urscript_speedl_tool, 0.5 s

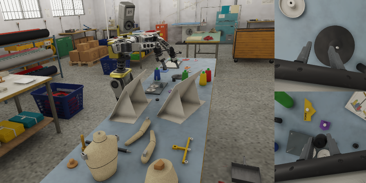R 214 480 1753, 38 93 3, 9 0 -100, 33. L 417 614 2221, 39 92 -5, -11 0 -99, 44. Base. Camera 712, -2 37 93, 100 6 0

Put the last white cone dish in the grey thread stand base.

speedl(in_tool([0.000, 0.000, 0.000, 0.00, 0.00, 0.00]), a=5) # right
rq_move(202) # right
speedl(in_tool([0.151, -0.186, 0.102, 0.22, -0.07, -0.56]), a=5) # left
rq_move(152) # left
set_base([0.000, 0.000, 0.000])
